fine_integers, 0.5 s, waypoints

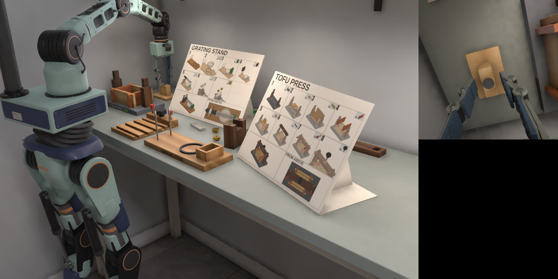R 692 186 82, -1 0 -100, -98 20 1, 47. Base. Camera -853 -1252 612, 74 57 -37, 59 -80 -5
69195,18597,8187,19854,-24304,-117,4689,0,0,0

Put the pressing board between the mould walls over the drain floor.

69221,18611,6560,19868,-24319,-102,4689,-4,6,0
